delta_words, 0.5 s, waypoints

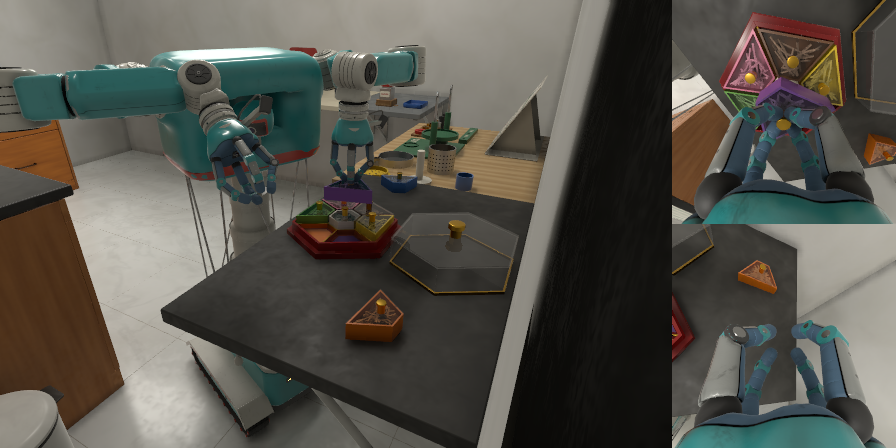R -125 240 595, 49 66 -57, -83 16 -53, 28, tips 0 -21 123, 21 0 123, 0 20 123, -21 0 123. L 32 297 823, -2 100 1, 100 2 -8, 8, tips 0 10 122, 10 0 122, 0 -11 123, -10 0 123. Base. Camera 431, 0 45 89, 100 0 0

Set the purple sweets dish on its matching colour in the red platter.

R left 3 near 11 tipaway 0 open 1t500499500i500500500m500500500r500500500 L left 6 down 13 near 75 ccw 17 close 8t500489494i482500489m500518490r519500489 B500500500
